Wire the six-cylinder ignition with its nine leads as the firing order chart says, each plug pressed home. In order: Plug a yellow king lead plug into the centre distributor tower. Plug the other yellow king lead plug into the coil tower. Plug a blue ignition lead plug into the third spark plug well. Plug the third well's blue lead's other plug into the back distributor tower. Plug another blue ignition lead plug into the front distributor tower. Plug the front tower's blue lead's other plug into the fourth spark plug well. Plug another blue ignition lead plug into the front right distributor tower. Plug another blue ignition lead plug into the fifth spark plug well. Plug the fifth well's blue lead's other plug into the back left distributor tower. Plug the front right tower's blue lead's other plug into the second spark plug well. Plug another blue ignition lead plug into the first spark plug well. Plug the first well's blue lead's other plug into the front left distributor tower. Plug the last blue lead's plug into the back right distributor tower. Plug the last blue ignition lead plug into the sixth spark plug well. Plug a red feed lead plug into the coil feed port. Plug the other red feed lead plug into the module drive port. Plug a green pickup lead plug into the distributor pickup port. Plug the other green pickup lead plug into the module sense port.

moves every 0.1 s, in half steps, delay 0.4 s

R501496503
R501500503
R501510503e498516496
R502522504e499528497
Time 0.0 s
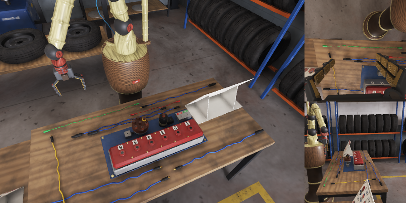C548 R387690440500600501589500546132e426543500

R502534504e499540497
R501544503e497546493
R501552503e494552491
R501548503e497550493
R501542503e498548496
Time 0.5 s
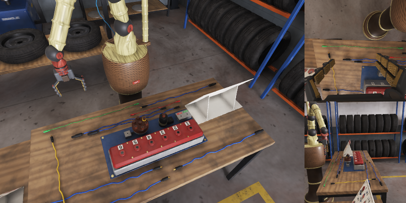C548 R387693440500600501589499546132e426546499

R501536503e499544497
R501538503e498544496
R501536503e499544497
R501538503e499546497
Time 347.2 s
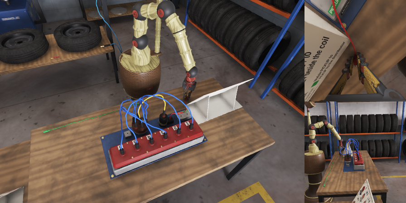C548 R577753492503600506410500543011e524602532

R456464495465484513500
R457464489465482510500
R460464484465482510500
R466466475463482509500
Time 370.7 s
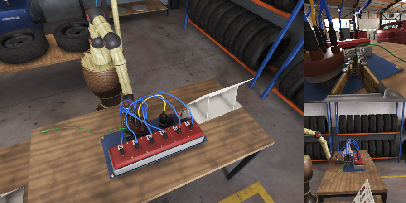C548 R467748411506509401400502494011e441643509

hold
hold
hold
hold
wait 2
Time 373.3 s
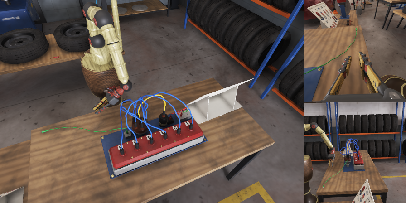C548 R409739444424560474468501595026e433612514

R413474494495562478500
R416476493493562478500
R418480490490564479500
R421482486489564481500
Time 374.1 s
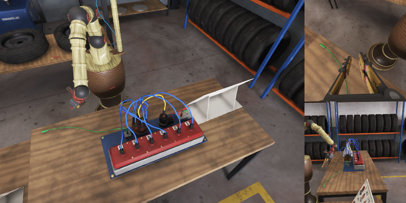C548 R373730442454584530555500584026e403604503

R440500471483566494500
R441502469482566495500
R446504470481566497500
R449506469479564499500
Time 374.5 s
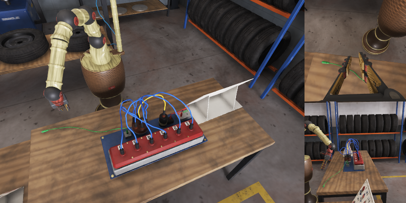C548 R358729437479591537587500549026e388606498

R452508471480564501500
R454512472481566504500
R456514472478566507500
R461516472477564509500
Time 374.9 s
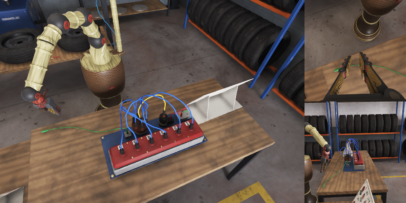C548 R346730430499595531600500504026e376609495

R464518474479564510500
R466522475481564514500
R466528475482564517500
R468536477484564518500
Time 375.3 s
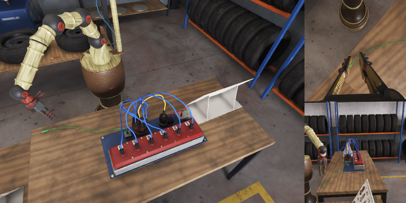C548 R337733423506599516591501458026e368611496

R470548480487556516500
R475556484491546513500
R485552490495528511500
R495542497497514508500
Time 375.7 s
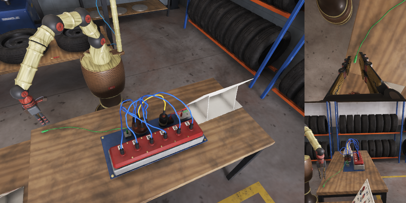C548 R329739417500600501562501421026e366613498

R502520501
R502504504
R501494503
hold
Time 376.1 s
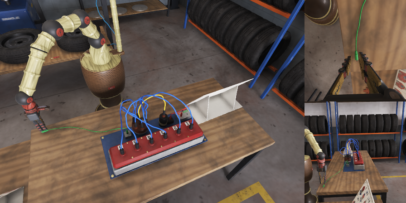C548 R324750414492600498537501407026e365619494

hold
hold
R503496502
hold
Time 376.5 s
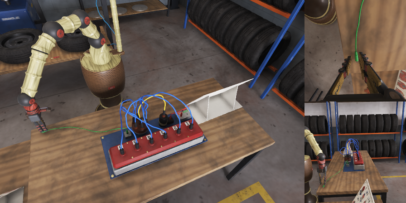C548 R325752414491600497536501407026e365620494

Re503518507
hold
hold
hold
R503500502
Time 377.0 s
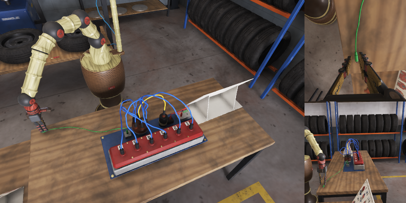C548 R325752414491600497536501407026e365620494

R503504502499498497500
R505506503501496496500
R503508502501494496500
R504508501
R504508501499496497500
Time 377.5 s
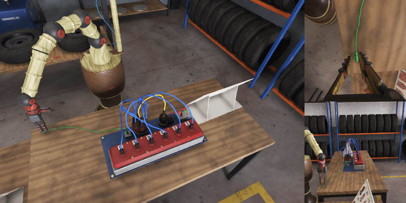C548 R325753414491600497536501407026e365621494

R506506502499496497500
R501506503
R496506502
R494508501
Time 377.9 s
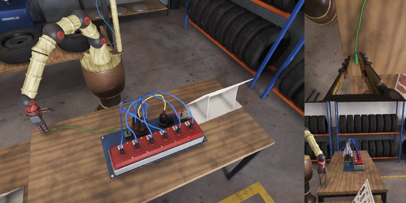C548 R326755414493600498539500408026e364623493

R496508499
R496506499
R501496503
hold
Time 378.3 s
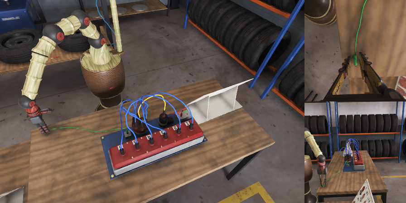C548 R326757414495600497541500409026e364624492

hold
hold
hold
hold
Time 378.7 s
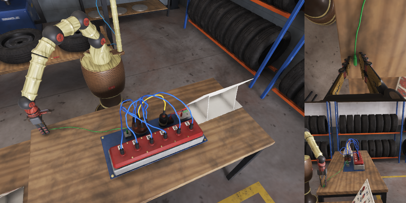C548 R325758413495600497541500409026e363625492

R499494502
R499494502500500500474
hold
hold
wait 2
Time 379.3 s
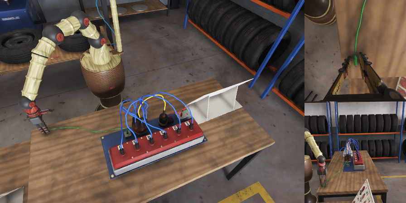C548 R325758413495600497541500409026e363625492

hold
hold
hold
hold
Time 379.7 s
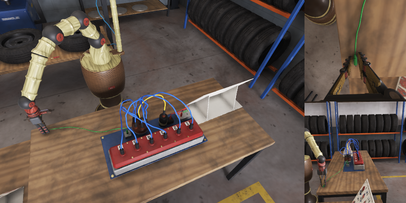C548 R325758413495600497541500409017e363625492

hold
hold
hold
R512474508501502498500
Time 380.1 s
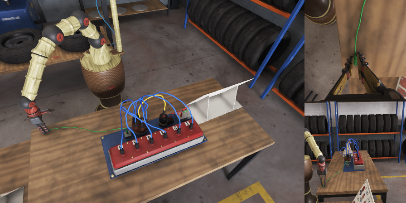C548 R325758413495600497541500409011e363625492

R528450516502506494500
R555434529506514483500
R581440543511522472500
R598456547512528463500
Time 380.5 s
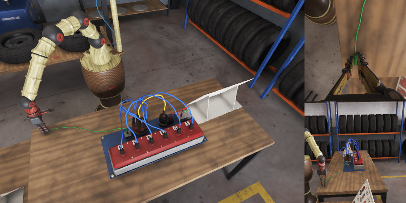C548 R325758413495600498541500409011e363625492

R606470550512530460500
R610480550509532456500
R614482548508532455500
R615486544503532454500
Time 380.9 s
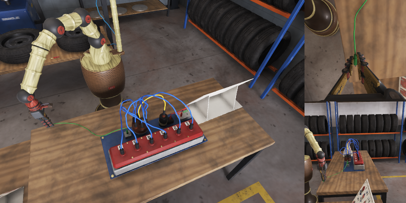C548 R338746420508600502530499405011e366617496

R614488541502532456500
R616490542501532455500
R614490538498532456500
R604490534495530461500
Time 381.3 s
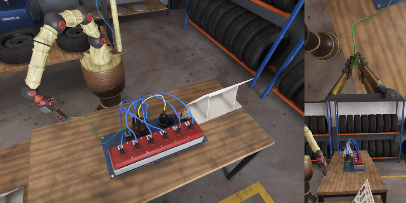C548 R360743429536593502507500400011e368611501

R589492529494526465500
R568494523496520473500
R548496517496514481500
R525496509
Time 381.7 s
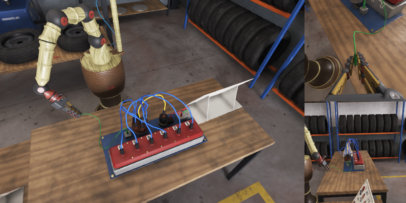C548 R383741436561579491485500401011e370609507

hold
R502496501
hold
hold
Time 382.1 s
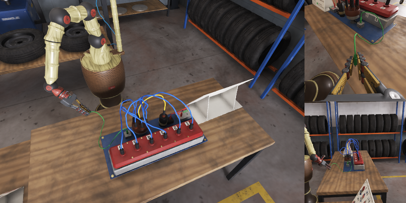C548 R396740440571568480472501404011e372609511

B501504500
B503512500
B505522500
B507531500
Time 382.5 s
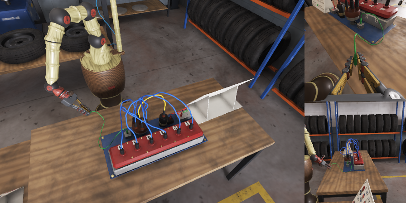C548 R396740440571567480472501404011e372609511

B510539499
B512546499
B513553499
B514559500
